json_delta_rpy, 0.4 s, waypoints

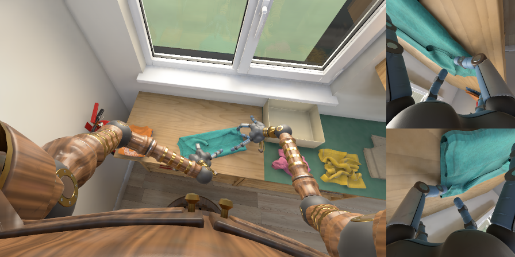R 655 -223 881, 28 60 -75, 32 68 66, 31, tips 0 -25 178, 145 0 158, 0 25 179, -142 0 161. L 472 39 885, 65 18 -74, -72 -20 -67, 31, tips 0 25 179, 145 0 159, 0 -25 179, -146 0 157. Base. Camera 100 8 1896, 46 7 -88, 15 -99 0

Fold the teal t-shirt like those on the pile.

{"right": {"position": {"x": -11.1, "y": -20.2, "z": 33.5}, "rotation": {"roll": -10.3, "pitch": 4.6, "yaw": -0.8}, "grip": 0.15, "thumb": {"thumb_x": 0.0, "thumb_y": 0.0, "thumb_z": -0.1}, "index": {"index_x": 0.2, "index_y": 0.0, "index_z": -0.2}, "middle": {"middle_x": 0.0, "middle_y": -0.4, "middle_z": -0.1}, "ring": {"ring_x": -3.5, "ring_y": 0.0, "ring_z": -3.0}}, "left": {"position": {"x": -18.2, "y": -6.3, "z": 32.9}, "rotation": {"roll": -2.7, "pitch": 12.9, "yaw": -7.3}, "thumb": {"thumb_x": 0.0, "thumb_y": 0.1, "thumb_z": -0.1}, "index": {"index_x": 2.0, "index_y": 0.0, "index_z": -1.4}, "middle": {"middle_x": 0.0, "middle_y": 0.2, "middle_z": 0.0}, "ring": {"ring_x": -0.2, "ring_y": 0.0, "ring_z": 0.4}}, "base": {"forward": 0.0, "left": -0.1, "turn_left": 0.0}}
